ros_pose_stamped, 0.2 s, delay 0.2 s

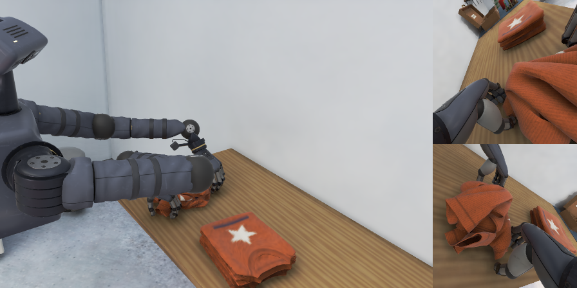R 453 -34 15, 0 0 -100, 89 -46 0, 47, tips 15 14 125, 21 79 126, 4 74 125, -12 74 122, -27 77 109. L 668 16 15, 0 0 -100, -27 96 0, 43, tips 15 -17 125, 21 -76 126, 4 -74 125, -12 -74 122, -27 -78 109. Base. Camera -77 -947 769, 57 70 -43, 79 -60 6
right_pose: {position: {x: 0.4532, y: -0.0341, z: 0.0147}, orientation: {x: 0.855, y: 0.518, z: 0.001, w: 0.001}}
right_gripper: {position: 0.0474}
right_thumb: {thumb_x: 0.0148, thumb_y: 0.0142, thumb_z: 0.1245}
right_index: {index_x: 0.0208, index_y: 0.0790, index_z: 0.1257}
right_middle: {middle_x: 0.0041, middle_y: 0.0740, middle_z: 0.1252}
right_ring: {ring_x: -0.0123, ring_y: 0.0739, ring_z: 0.1218}
right_little: {little_x: -0.0273, little_y: 0.0769, little_z: 0.1094}
left_pose: {position: {x: 0.6682, y: 0.0156, z: 0.0150}, orientation: {x: -0.134, y: 0.991, z: 0.000, w: 0.002}}
left_gripper: {position: 0.0427}
left_thumb: {thumb_x: 0.0154, thumb_y: -0.0172, thumb_z: 0.1246}
left_index: {index_x: 0.0208, index_y: -0.0762, index_z: 0.1257}
left_middle: {middle_x: 0.0042, middle_y: -0.0736, middle_z: 0.1252}
left_ring: {ring_x: -0.0123, ring_y: -0.0741, ring_z: 0.1217}
left_little: {little_x: -0.0272, little_y: -0.0781, little_z: 0.1095}
base: {forward: 0.0000, left: 0.0000, turn_left: 0.000}

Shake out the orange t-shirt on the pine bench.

right_pose: {position: {x: 0.4530, y: -0.0343, z: 0.0132}, orientation: {x: 0.855, y: 0.519, z: -0.001, w: 0.001}}
right_gripper: {position: 0.0334}
right_thumb: {thumb_x: 0.0148, thumb_y: 0.0203, thumb_z: 0.1246}
right_index: {index_x: 0.0208, index_y: 0.0711, index_z: 0.1257}
right_middle: {middle_x: 0.0041, middle_y: 0.0660, middle_z: 0.1252}
right_ring: {ring_x: -0.0123, ring_y: 0.0659, ring_z: 0.1217}
right_little: {little_x: -0.0274, little_y: 0.0705, little_z: 0.1094}
left_pose: {position: {x: 0.6685, y: 0.0159, z: 0.0143}, orientation: {x: -0.134, y: 0.991, z: 0.000, w: 0.001}}
left_gripper: {position: 0.0287}
left_thumb: {thumb_x: 0.0155, thumb_y: -0.0234, thumb_z: 0.1246}
left_index: {index_x: 0.0208, index_y: -0.0670, index_z: 0.1257}
left_middle: {middle_x: 0.0042, middle_y: -0.0655, middle_z: 0.1252}
left_ring: {ring_x: -0.0123, ring_y: -0.0660, ring_z: 0.1217}
left_little: {little_x: -0.0272, little_y: -0.0733, little_z: 0.1095}
